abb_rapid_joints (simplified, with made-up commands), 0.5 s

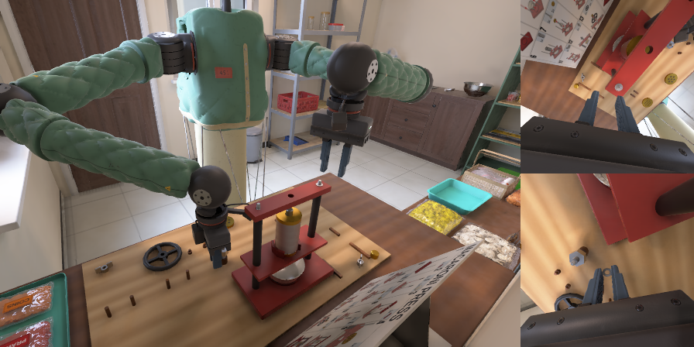R joints 78 48 -95 104 78 -78 -36, 755 -231 77, 0 0 -100, 100 6 0, 15. L joints 83 30 -76 98 85 -101 12, 794 36 304, 0 0 -100, -82 -57 0, 30. Torso joints 731. Base. Camera 1212 -307 571, -81 33 -49, 36 93 3
T_ROB_R: MoveAbsJ [78.5,48.2,-95.2,104.2,78.4,-78.2,-35.6], v10, fine, tool0;
T_ROB_R: g_MoveTo 15.4;
T_ROB_L: MoveAbsJ [83.0,29.5,-76.4,97.9,84.7,-100.6,12.0], v10, fine, tool0;
T_ROB_L: g_MoveTo 29.5;
Set_torso [731.0];
Set_base [0.0,0.0,0.0];

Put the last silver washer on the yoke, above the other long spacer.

T_ROB_R: MoveAbsJ [86.2,48.4,-92.1,106.2,85.8,-85.8,-30.7], v300, fine, tool0;
T_ROB_R: g_MoveTo 12.6;
T_ROB_L: MoveAbsJ [81.5,35.3,-77.0,95.2,83.4,-98.4,9.7], v200, fine, tool0;
T_ROB_L: g_MoveTo 32.5;
Set_torso [730.2];
Set_base [-0.1,0.0,-0.1];
